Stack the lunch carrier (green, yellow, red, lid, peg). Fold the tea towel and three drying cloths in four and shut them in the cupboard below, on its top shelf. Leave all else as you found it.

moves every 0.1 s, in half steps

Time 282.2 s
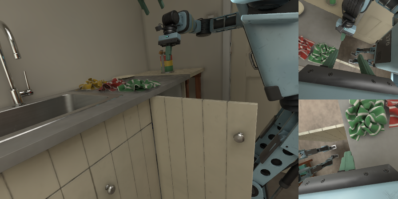C515 R524506464482595475419500559000e593465525 L513455432541576551585488449061e504452339

L551470539539522475500e501510494
L549458538541518474500e502510490
L543454538542512472500e501510492
L536448537543508471500e501510492
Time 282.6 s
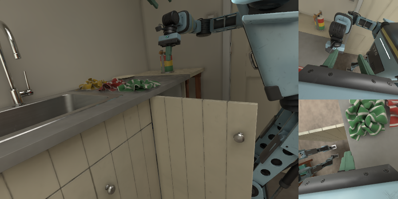C515 R524507464482595475419500559000e593466525 L523446441560548564576490436061e504454338

L526442535544504469500e501510492
L514438534545498467500e501512492
L499438532543490466500e501514492
L482438532541484465500e502512490
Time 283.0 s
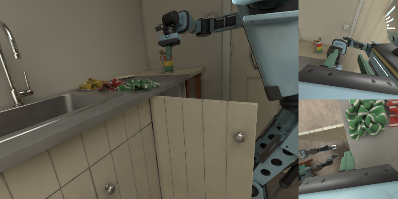C515 R524506464482595475419500559000e593466525 L525432448565509576576493436061e504456337

L464446533536476466500e502512490
L449456533532468466500e502514490
L435468531525462467500e503516488
L421482532519458471500e502512490
